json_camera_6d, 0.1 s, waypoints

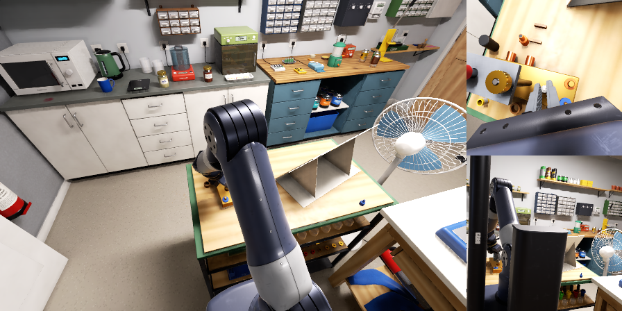R -26 117 855, 32 41 86, 74 45 -49, 12. Base. Camera 759, 0 -73 -68
{"arm": {"position": [-0.026, 0.117, 0.855], "rotation": [0.591, -0.790, 0.163, 0.743, 0.454, -0.492], "gripper": 0.012}, "base": [0.000, 0.000, 0.000]}

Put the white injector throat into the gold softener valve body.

{"arm": {"position": [-0.026, 0.124, 0.862], "rotation": [0.591, -0.790, 0.162, 0.742, 0.454, -0.493], "gripper": 0.000}, "base": [0.001, -0.001, 0.000]}
